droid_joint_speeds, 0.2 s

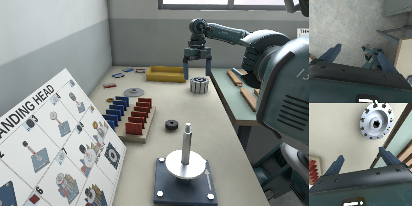R joints 95 126 -80 125 -76 106 -107, 165 -486 111, -4 13 -99, -95 -31 0, 105. L joints 140 25 66 116 50 70 94, -4 561 174, -1 0 -100, 84 -54 -1, 110. Torso joints 281. Base. Camera 472 428 449, -11 -88 -45, -99 12 0

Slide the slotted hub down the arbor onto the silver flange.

[-0.52, 0.45, 0.10, -0.35, -0.33, -0.49, -0.84, 0.05, 0.00, 0.01, 0.02, 0.02, 0.02, -0.03, -0.01, 0.00, 0.011, 0.000, 0.000, 0.00]
